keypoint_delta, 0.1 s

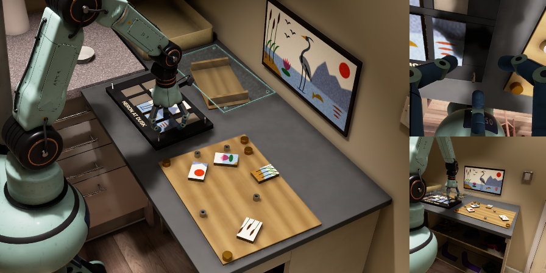R -112 1093 1370, 0 100 1, 19 1 -98, 57, tips 0 -37 147, 32 19 146, -31 18 146. Base. Camera 1171, 0 64 77, 100 0 0

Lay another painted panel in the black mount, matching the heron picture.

R528499448487501490514501507t500501500i500500500m500500500
